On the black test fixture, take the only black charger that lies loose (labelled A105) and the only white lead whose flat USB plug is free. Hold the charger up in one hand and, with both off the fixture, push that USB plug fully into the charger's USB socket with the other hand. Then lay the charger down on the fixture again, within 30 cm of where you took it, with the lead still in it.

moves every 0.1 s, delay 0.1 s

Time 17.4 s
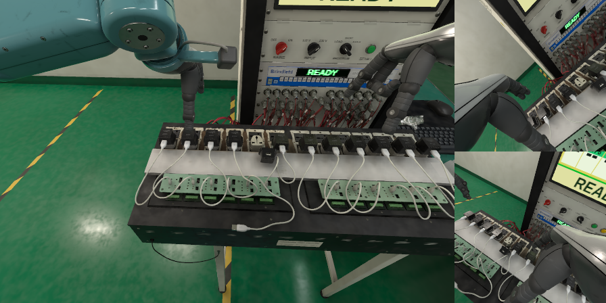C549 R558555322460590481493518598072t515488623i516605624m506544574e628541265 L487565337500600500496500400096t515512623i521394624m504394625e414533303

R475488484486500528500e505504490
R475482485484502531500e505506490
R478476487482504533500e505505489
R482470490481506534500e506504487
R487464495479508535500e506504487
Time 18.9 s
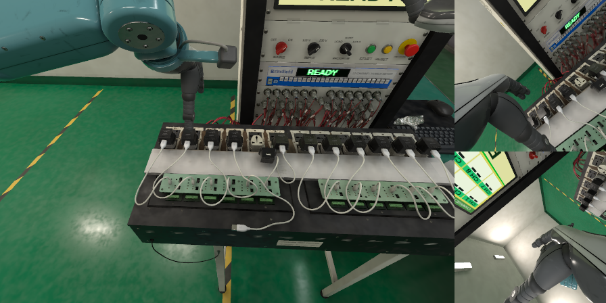C549 R563506338450420534435560546072t515488623i516605624m506544574e635546247 L487565337500600500496500400096t515512623i521394624m504394625e414533303

R495511521465495533500e496507511
R492519519463494530500e495507512
R488527516461492528500e495507511
R482533512460491527500
R477537507460491524500e495507510
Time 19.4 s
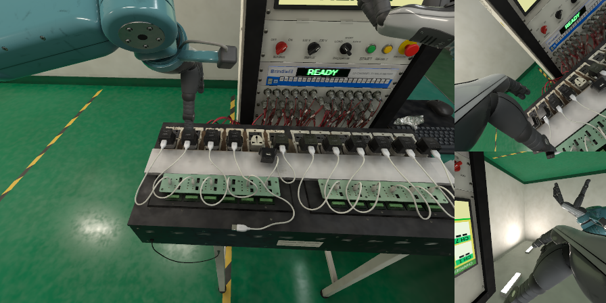C549 R561516350486443581405530504072t515488623i516605624m506544574e633550253 L487565337500600500496500400096t515512623i521394624m504394625e414533303

R472541500459490521500e495505510
R467542492459487519500e495504510
R464541485459486517500e495504510
R462538477460486515500e494504510
R462535470461485513500e493506510
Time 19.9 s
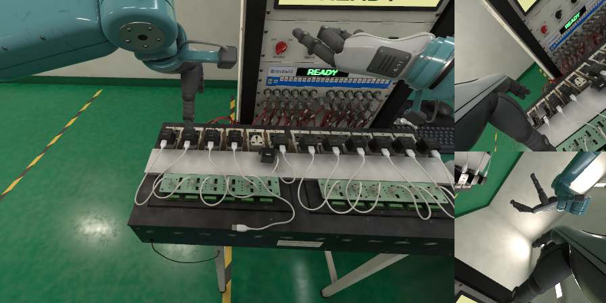C549 R544541348476507597404485477072t515488623i516605624m506544574e630553259 L487565337500600500496500400096t515512623i521394624m504394625e414533303

R466531467461485509500e493505511
R480525477465489501500
R499517494474496492500
R515511507481502487500
R522507511485505486500e495491511
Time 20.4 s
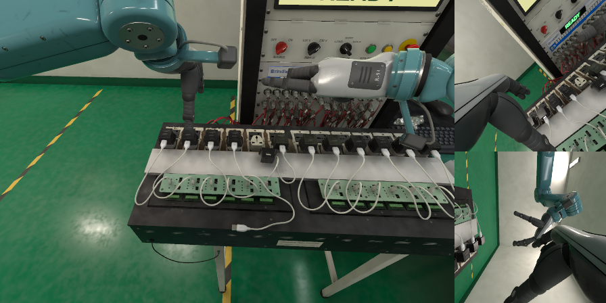C549 R534556337462558572408468478072t515488623i516605624m506544574e627554264 L487565337500600500496500400096t515512623i521394624m504394625e414533302

R524504511486506487500e495493510
R524502509487507488500e495491510
R524500507488508489500e496491508
R522499505489508491500e497493506
R521498504490507492500e497492506
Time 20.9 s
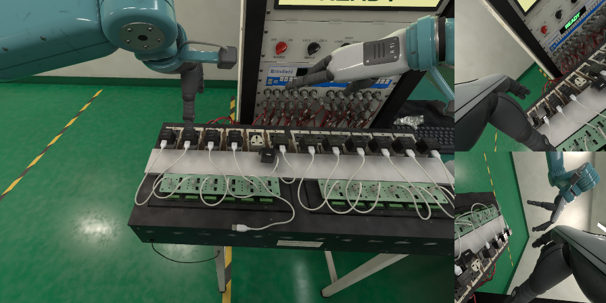C549 R547559341485580558401485495072t515488623i516605624m506544574e625549269 L487565337500600500496500400096t515512623i521394624m504394625e414533303

R519498502491507492500e497493506
R516497501493506493500
R513497501494505495500
R511498500495505496500
R508498500496504497500
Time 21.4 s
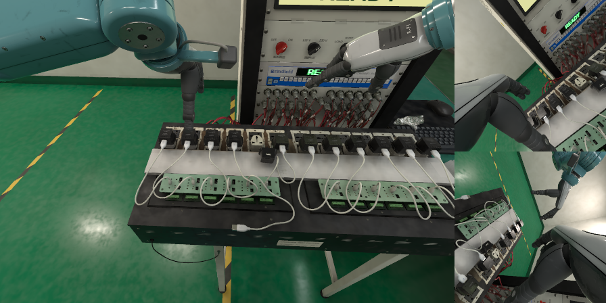C549 R557557341501588547400497508072t515488623i516605624m506544574e623545272 L487565337500600500496500400096t515512623i521394624m504394625e414533303

R505499500498502498500
R503499500499501499500
hold
hold
hold
R494501500t500504501i500491501 L501497503499502497500t500496501i500504501m500504500
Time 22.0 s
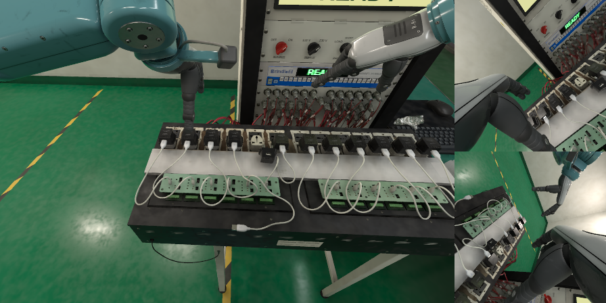C549 R559557341505590544401500511072t515488623i516605624m506544574e623544272 L487565337500600500496500400096t515512623i521394624m504394625e414533303

R489501500t500510501i500485501 L502493507498505494500t500490501i500510501m500510500
R484501500t500511501i500484501 L502491511497507491500t500489501i500512501m500512500
R482502500t500513500i500487500 L503489512497508489500t500488500i500512500m500512500
R481502500t500512500i500487500 L504487514496509487500t500488500i500511500m500512500
R479502500t500513500i500494500 L504485516496509486500t500488500i500511500m500512500
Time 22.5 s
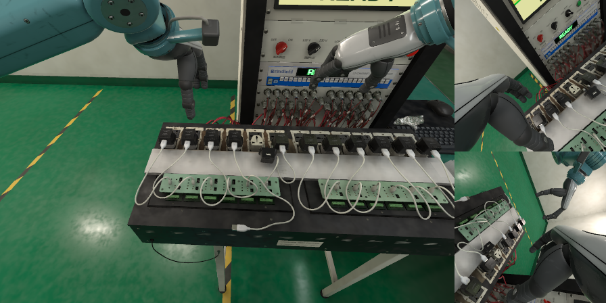C549 R553558341505590544401500511052t515499624i516588625m506544574e621544275 L489562341512599496486497401079t515500624i521407626m504406625e411535301

R477502500t500512500i500495500 L504485517496510486500t500497500i500501500m500501500
R475503500t500505500i500495500 L504485517496510486500t500488500i500507500m500503500
R476503500t501516499i501481498m500500497 L505486517496510485500t500499500i500502500m500502500
R478502500t500501500i500499500m500499500 L505486517496510485500t500496500i500504500m500505500
R480502500t500509499i500493499m500500499 L505486516497510486500i500502500m500505500
